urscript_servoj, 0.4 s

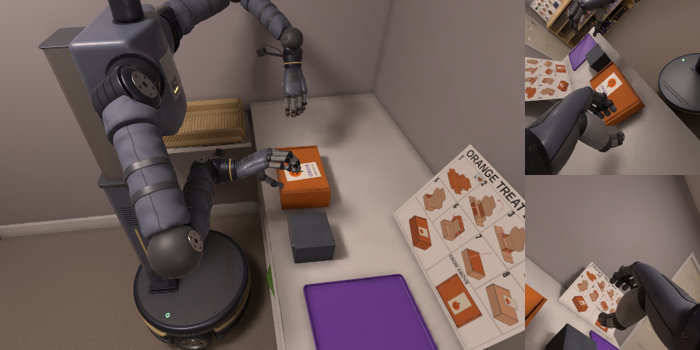R joints 34 59 -97 138 -64 -92 91, 410 -203 1018, 81 -16 -56, 58 10 81, 60, tips 15 9 124, 21 84 125, 4 84 125, -13 85 122, -27 87 109. L joints 104 47 -119 108 -67 48 137, 459 148 1012, 1 17 -99, 2 99 17, 40, tips 15 -19 124, 21 -74 125, 4 -74 126, -12 -75 122, -27 -77 109. Torso joints 780. Base. Camera 316 -847 1602, 3 74 -67, 100 -7 -3
servoj([0.5873, 1.0307, -1.6941, 2.4172, -1.1132, -1.6103, 1.5877]) # right
rq_move(96) # right
set_thumb([0.015, 0.009, 0.124]) # right
set_index([0.021, 0.084, 0.125]) # right
set_middle([0.004, 0.084, 0.125]) # right
set_ring([-0.013, 0.085, 0.122]) # right
set_little([-0.027, 0.087, 0.109]) # right
servoj([1.8194, 0.8182, -2.0782, 1.8861, -1.1656, 0.8338, 2.3839]) # left
rq_move(149) # left
set_thumb([0.015, -0.019, 0.124]) # left
set_index([0.021, -0.074, 0.125]) # left
set_middle([0.004, -0.074, 0.126]) # left
set_ring([-0.012, -0.075, 0.122]) # left
set_little([-0.027, -0.077, 0.109]) # left
set_torso([0.780])
set_base([0.000, 0.000, 0.0000])

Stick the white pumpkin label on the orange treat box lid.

halt
